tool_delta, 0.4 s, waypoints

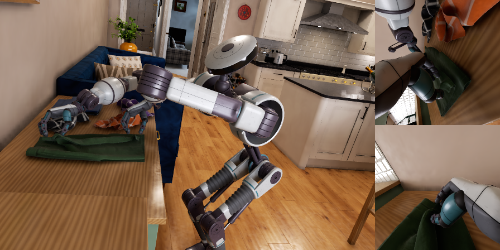R -515 558 1138, 12 63 -76, -95 -14 -27, 42, tips 21 27 153, 29 88 155, 6 89 155. L -184 557 1296, 11 68 -72, 99 -7 10, 41, tips 21 -27 153, 30 -89 154, 6 -87 154. Base. Camera 1436, 5 35 93, 99 -15 0

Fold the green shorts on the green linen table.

R500501496500500500499t500499500i501500499m500500500 L500500496499500501499t500501500i500501500m500498500 B500500500
